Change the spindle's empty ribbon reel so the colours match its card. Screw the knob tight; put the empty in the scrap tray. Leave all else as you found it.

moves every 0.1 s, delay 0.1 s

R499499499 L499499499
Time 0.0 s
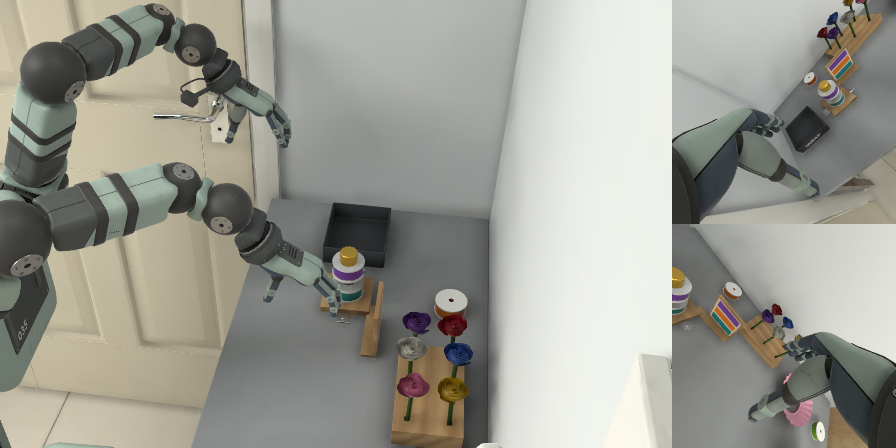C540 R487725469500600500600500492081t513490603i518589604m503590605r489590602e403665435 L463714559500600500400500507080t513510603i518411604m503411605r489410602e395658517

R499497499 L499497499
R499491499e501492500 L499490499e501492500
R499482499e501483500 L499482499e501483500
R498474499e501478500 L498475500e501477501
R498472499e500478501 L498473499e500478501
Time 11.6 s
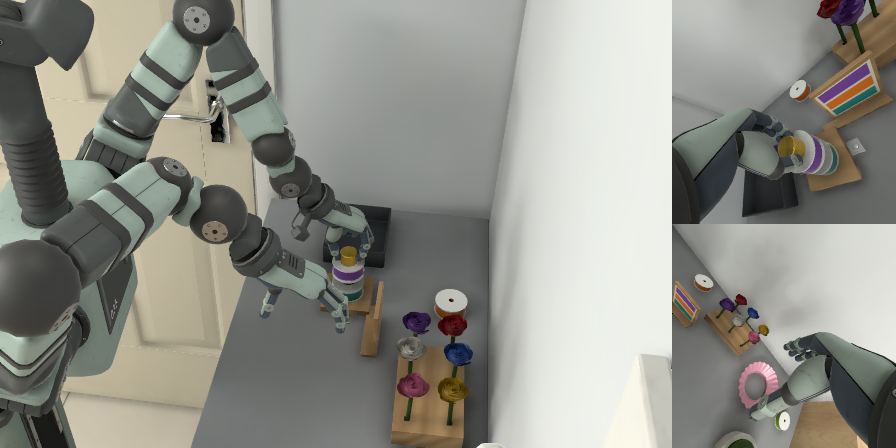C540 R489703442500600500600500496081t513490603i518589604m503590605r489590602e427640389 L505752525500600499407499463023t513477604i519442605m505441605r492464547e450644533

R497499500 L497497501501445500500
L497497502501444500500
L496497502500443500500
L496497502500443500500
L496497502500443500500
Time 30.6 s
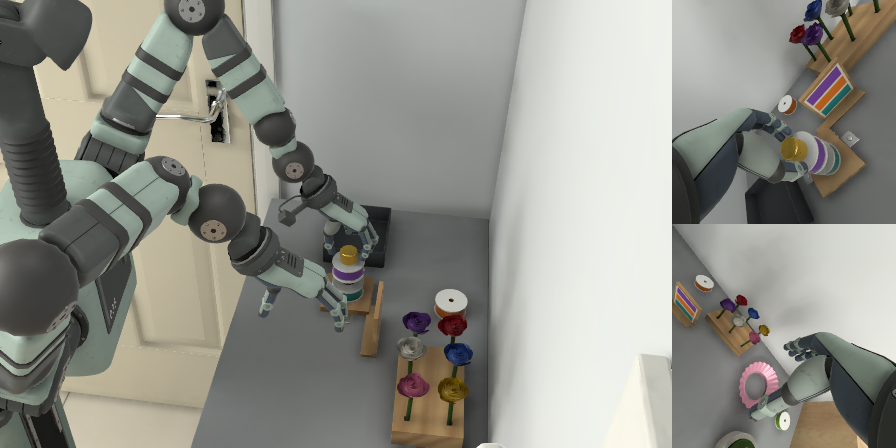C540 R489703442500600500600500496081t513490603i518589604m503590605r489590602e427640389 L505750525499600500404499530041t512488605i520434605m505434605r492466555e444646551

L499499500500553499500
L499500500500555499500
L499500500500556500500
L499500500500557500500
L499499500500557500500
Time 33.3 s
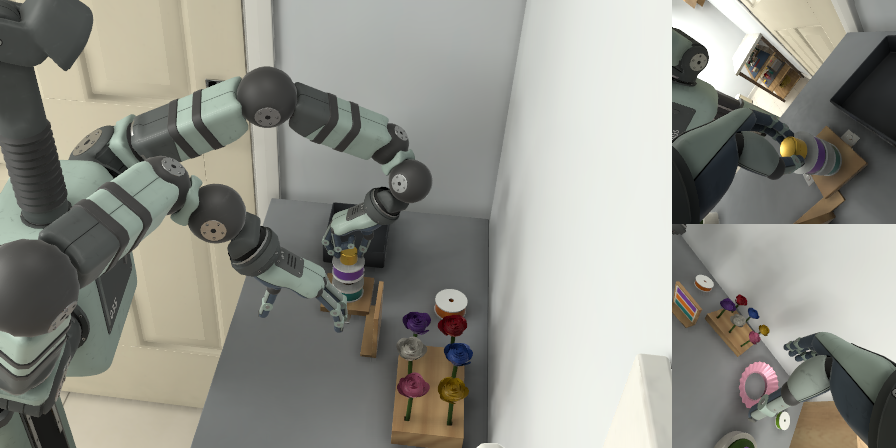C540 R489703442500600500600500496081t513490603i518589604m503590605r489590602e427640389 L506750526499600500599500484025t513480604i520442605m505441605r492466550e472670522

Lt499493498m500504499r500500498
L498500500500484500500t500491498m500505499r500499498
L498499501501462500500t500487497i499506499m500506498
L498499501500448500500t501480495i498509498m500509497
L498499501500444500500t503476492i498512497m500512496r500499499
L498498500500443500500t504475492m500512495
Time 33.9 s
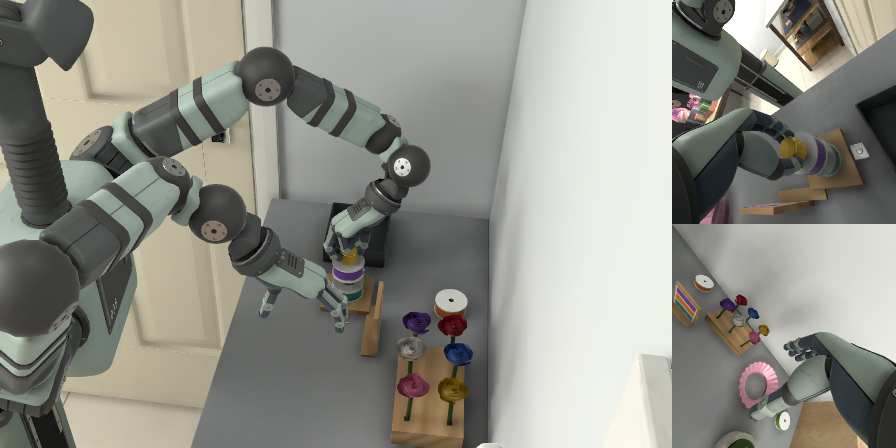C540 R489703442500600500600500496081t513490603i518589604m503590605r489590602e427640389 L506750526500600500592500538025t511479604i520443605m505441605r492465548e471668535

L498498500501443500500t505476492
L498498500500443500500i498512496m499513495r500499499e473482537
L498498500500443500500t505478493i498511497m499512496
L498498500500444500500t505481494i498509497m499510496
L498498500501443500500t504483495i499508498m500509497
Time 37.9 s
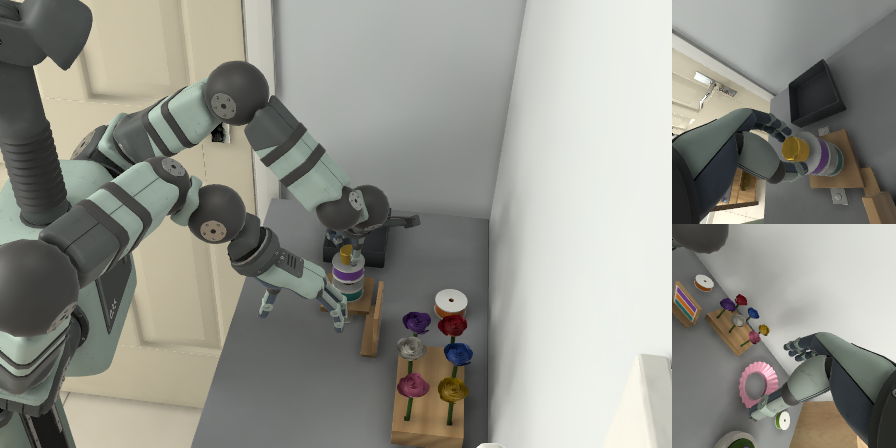C540 R489703441500600500600500496081t513490603i518589604m503590605r489590602e427640389 L506750525500600500517500401041t512488604i520434605m505434605r492466554e461656507

L499498499500556500500
L499498500500556500500r500500501
L499499500499556500500
L499500500499555500500
L499499501500553499500
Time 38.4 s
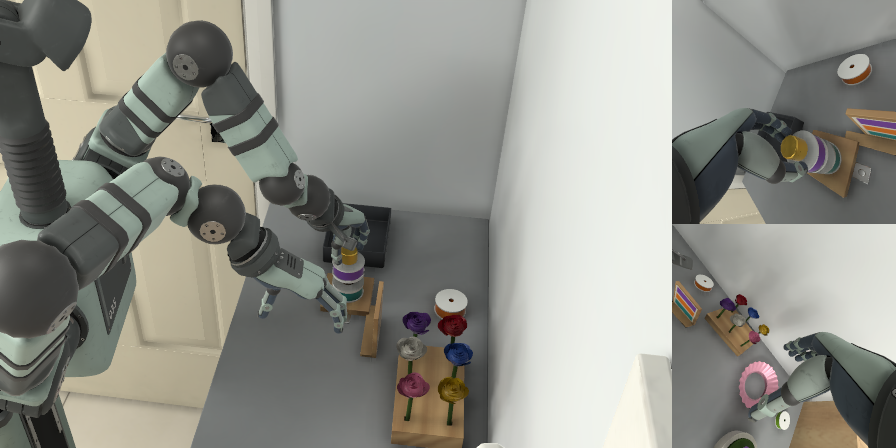C540 R489703441500600500600500496081t513490603i518589604m503590605r489590602e427640389 L505750525499600500427499432041t512488604i520434605m505434605r492466556e449644515

L499499501500552499500
L498499502500550499500
L498500502500549500500
L499500502500549500500
L499500501500550500500
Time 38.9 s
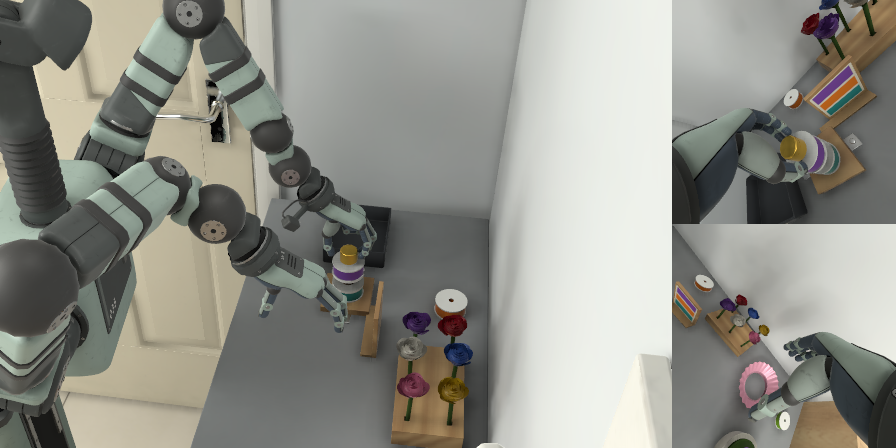C540 R489703442500600500600500496081t513490603i518589604m503590605r489590602e427640389 L505750525499600500401499515041t512488604i520434605m505434605r492466556e444644547

L499499500500552500500
L499499500500554500500
L499500500500556499500
L500500500500556499500
L499500500500556500500
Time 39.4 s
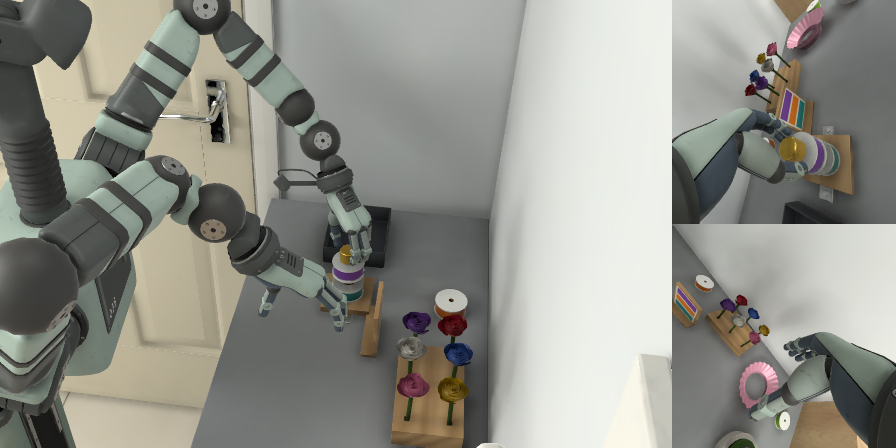C540 R489703442500600500600500496081t513490603i518589604m503590605r489590602e427640389 L505749525500600499448501585041t512488604i520434605m505434605r492466556e445652561

L499499500500557500500
L499500500500556500500
L499500499500556500500
L498500499500556500500
L498499499500555500500
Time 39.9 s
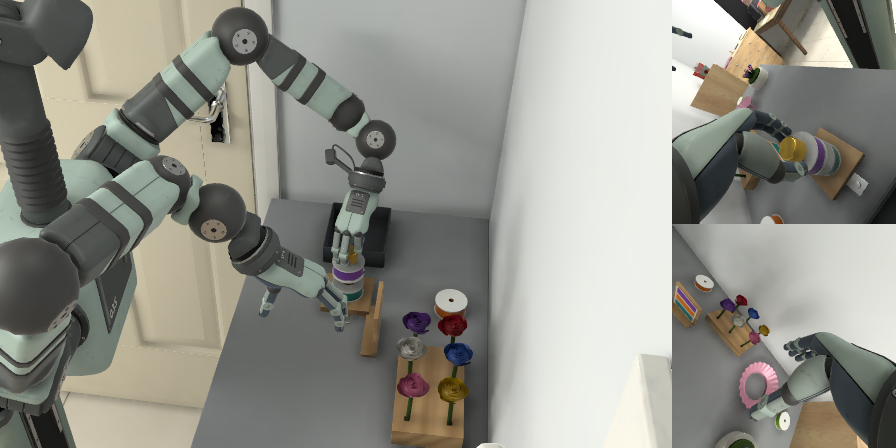C540 R489703442500600500600500496081t513490603i518589604m503590605r489590602e427640389 L505750526500600500553500585041t512488604i520434605m505434605r492466556e463663551

L498499499500556500500
L499499499500556500500
L499500499500552500500t500497500i500503500m501503500
L499500499500544500500t500495500i500505500m501505500
L499500499500533500500i500505500m500505500
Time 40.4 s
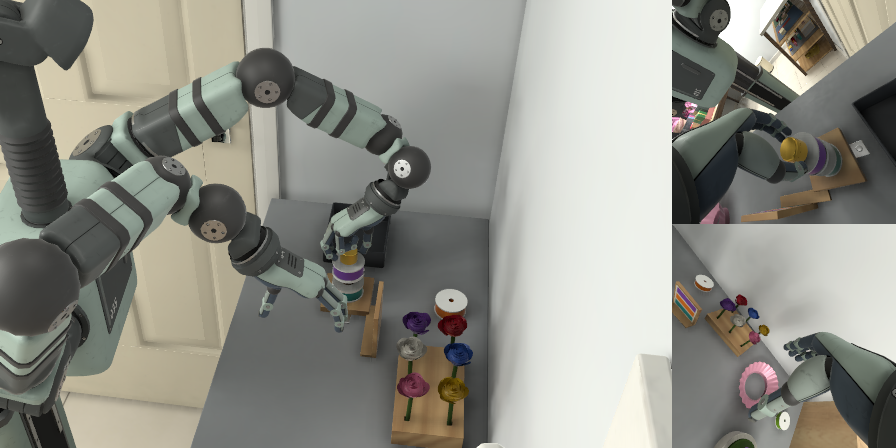C540 R489703442500600500600500496081t513490603i518589604m503590605r489590602e427640389 L505749526500600500599500514038t512487604i520436605m505435605r492466556e471668534

L499499500500523500500t500496500i500505500m500505500
L498499501500514500500t500496500i500505500m500505500
Lt500496500m500504500
Lt500496499m500502499
L499500500t502479494i499509497m499509496r500500498
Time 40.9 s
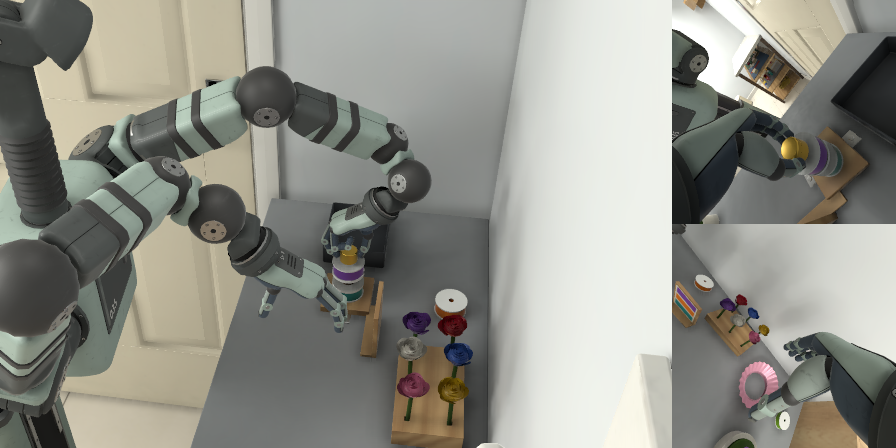C540 R489703442500600500600500496081t513490603i518589604m503590605r489590602e427640389 L505749526499600500599501483028t512482605i520442605m505442605r492466556e472669522

Lt504465486i498517494m499516493
L499500500500490499500t505461481i497520492m499519491r500500497
L498499501500470499500t505461481i497521492m500519492
L498499501500453500500t505464483i497520493m500518492r500500498
L498499502500446501500t504471489i498516495m500514495r500500498
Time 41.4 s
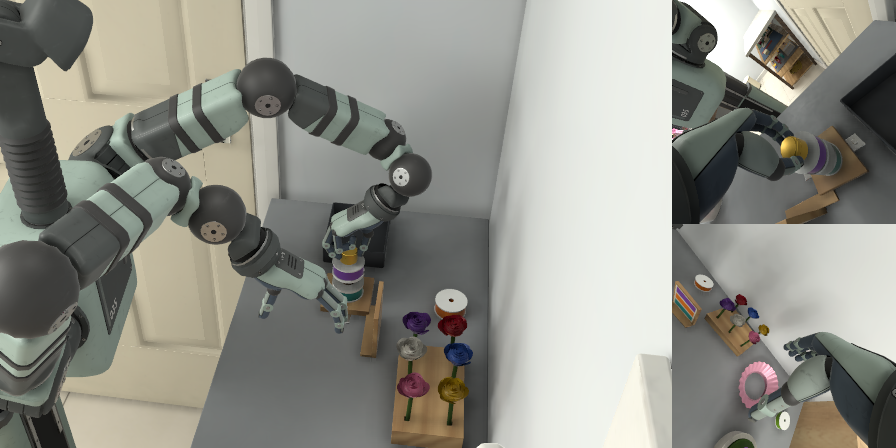C540 R489703441500600500600500496081t513490603i518589604m503590605r489590602e427640389 L506750526500600500598500520024t512479604i520443605m506443604r492466552e471668533

L498498502500445501500t503478493i498512497m499511497r500500498
L497498501501444500500t504482495i499510498m499509498r500500498
L498499500501445500500t504485496i499508498m500508497r500500498e475484538
L498499500500445500500t504490498i499506499m500506498r500500498
L498499500500446500500t504492499i499504499m500505499r500499498
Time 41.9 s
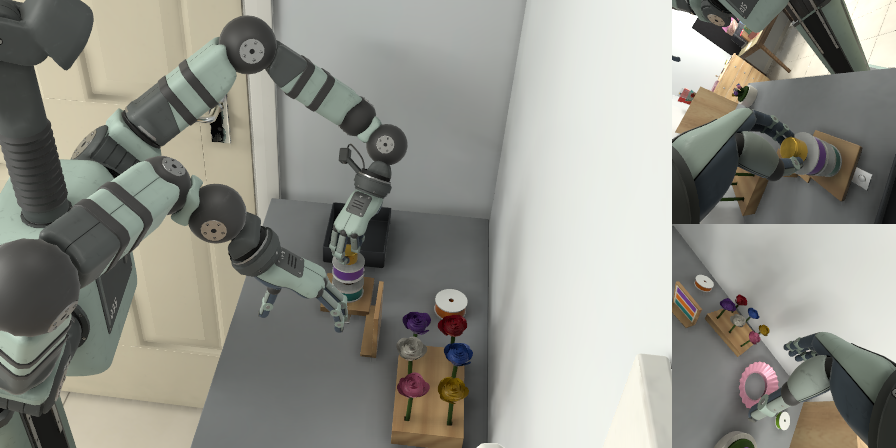C540 R489703442500600500600500496081t513490603i518589604m503590605r489590602e427640389 L505749526500600500547500589025t511480604i520443605m505442605r492466550e463663550

L498499501501445500500t503494499m500504499
L498499501501445500500t504491498m500505498
L498499500501444500500t504486497i499508498m500508497r500499499
L498499500501445500500t504481495i498510497m500511496
L498499500501445499500t504477492i498513496m500513495
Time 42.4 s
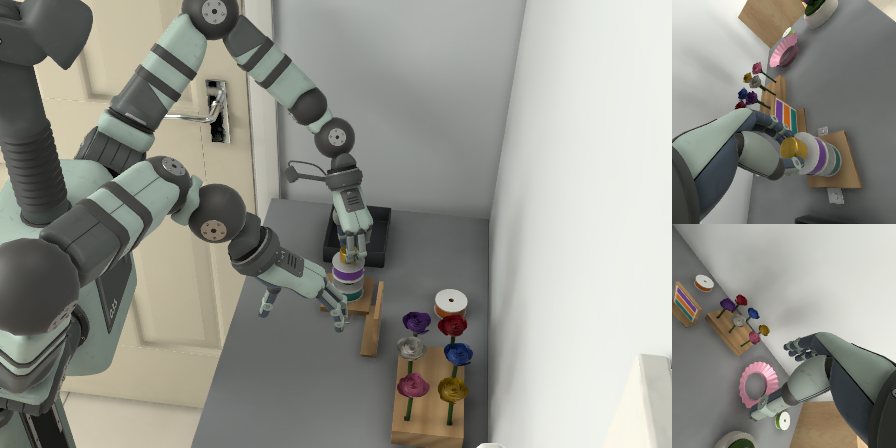C540 R489703442500600500600500496081t513490603i518589604m503590605r489590602e427640389 L505749525499600500444500583025t512480604i520442605m505441605r492465548e445653562

L498499500501446499500
L498498500500447499500t503478493
L498499500500448500500t503479493e506484460
L498499499501448500500t503480494e512492462
L499497499501454499500t503484495i498510497m500510497e516499470
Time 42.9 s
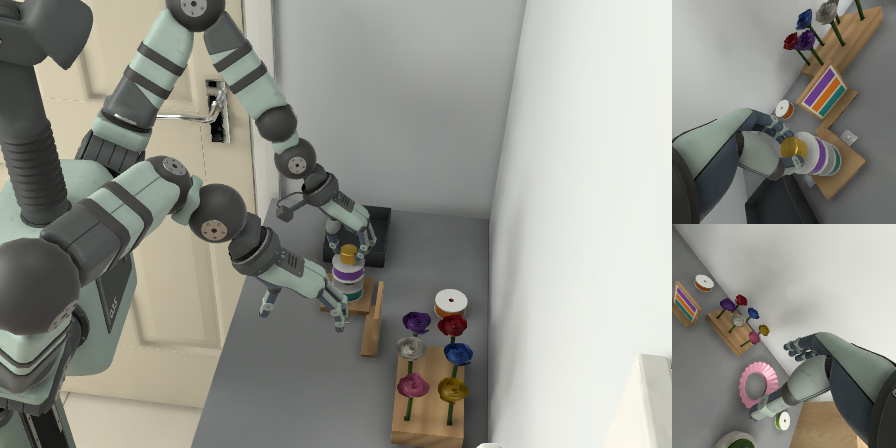C540 R489703442500600500600500496081t513490603i518589604m503590605r489590602e427640389 L505750525499600500400499503024t513479604i520442605m505442605r492464547e445645548

L499494500500472499500t502486496i499509497m500509497
L499491500t502487497i499509498m500508498
L498490500
L498489500t502483496i498509498m499509497
L499488500t501482495
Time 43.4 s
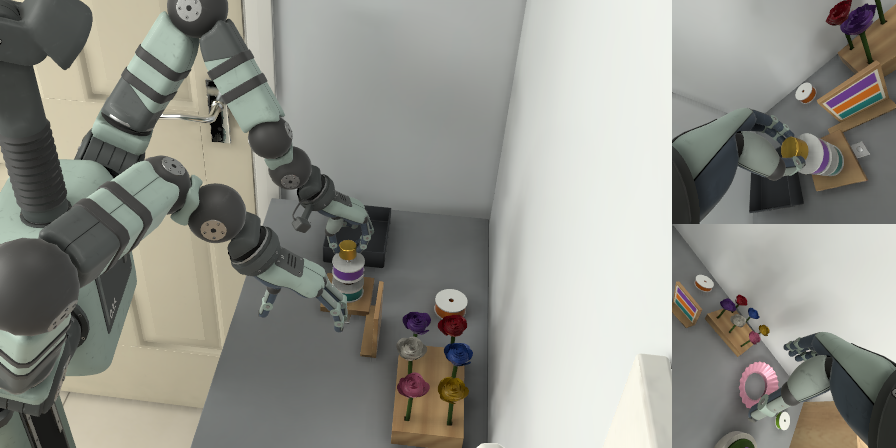C540 R489703442500600500600500496081t513490603i518589604m503590605r489590602e427640389 L505746525500600499402500478025t513481604i520443605m505443605r492464547e445643544

L500488500500505500500
L500492500500521501500t501484496i499508498
L499497501500537501500t501483495
L499500502500544500500e488523556
L499501502500543499500m501508497
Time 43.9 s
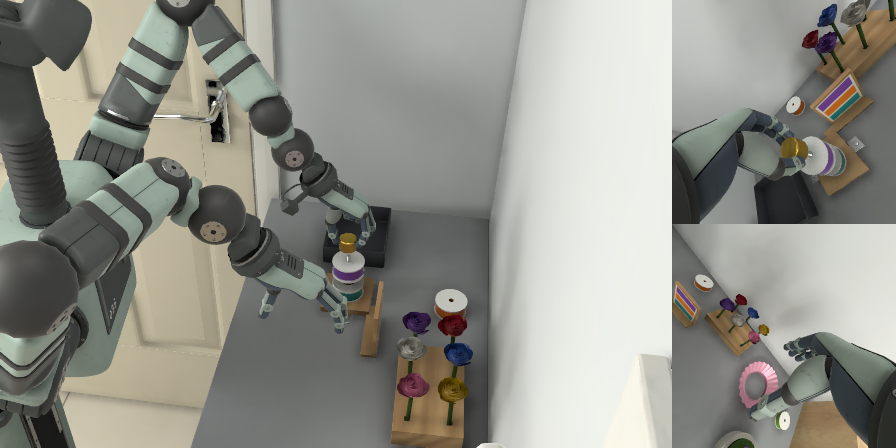C540 R489703441500600500600500496081t513490603i518589604m503590605r489590602e427640389 L505743525499600500401499513025t513480604i520443605m504443605r492464547e440645555

L500500500500535499500t501482495i499509497
L500499499500525500500t501481495i499510497m500509497
L499499498501513500500m500509497
Lt501480494
hold
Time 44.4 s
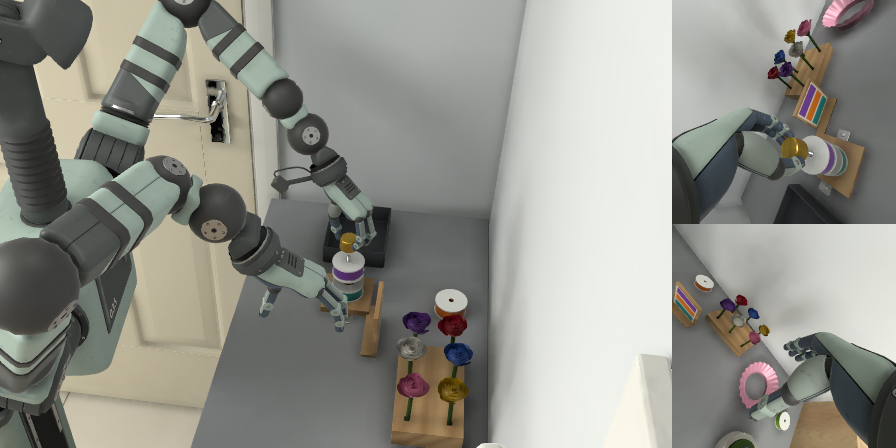C540 R489703442500600500600500496081t513490603i518589604m503590605r489590602e427640389 L505743525500600500418500557025t513480604i520443605m505443605r492464547e437652569

hold
L492499503500504500500
L485499507500508500500t501481495
L477499513500513500500
L471499516500517500500
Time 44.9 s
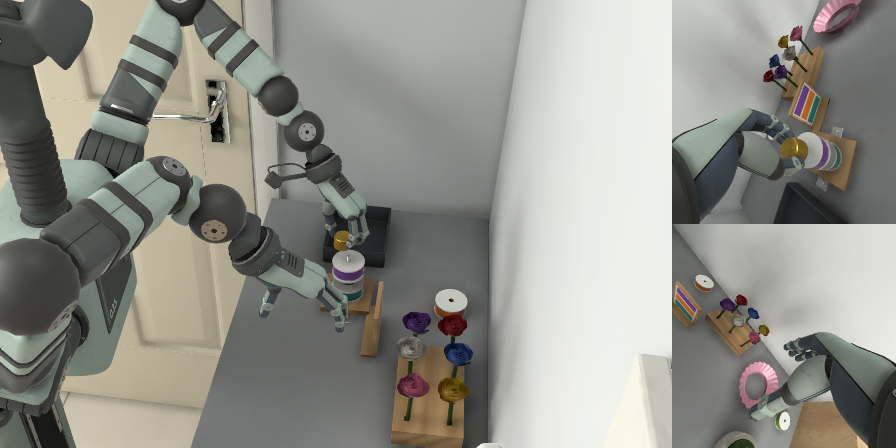C540 R489703442500600500600500496081t513490603i518589604m503590605r489590602e427640389 L500743528500600500424500565025t512480604i520443605m505442605r492464547e432653573

L468500517500519500500t502483495i498508498m500509497e478496506
L468501516500519501500t502484496m500508497e488478481
L469503516500518501500e496474473
L471507514500517500500t502483496e502484480
L477522512500513500500e517497488
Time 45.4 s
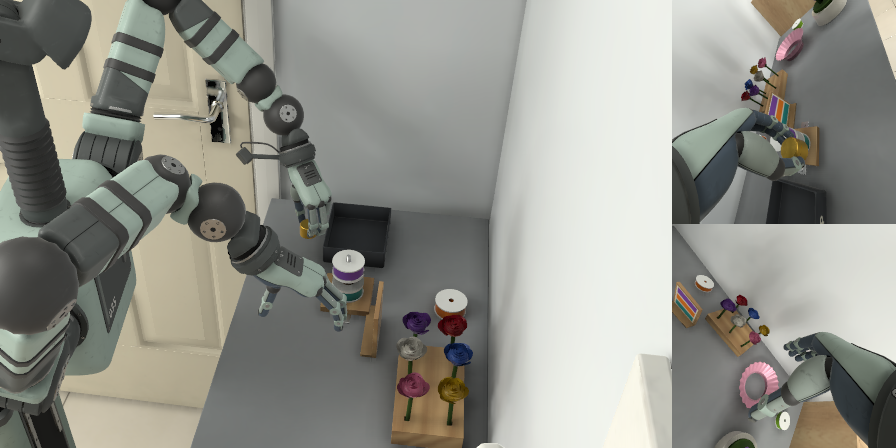C540 R489703442500600500600500496081t513490603i518589604m503590605r489590602e427640389 L484744536500600500449500586025t513481604i520443605m505442605r492464547e426646567

L484537510500509500500e534508490
L491547505500505501500e541521500
L496549501
L498543500
L498533500
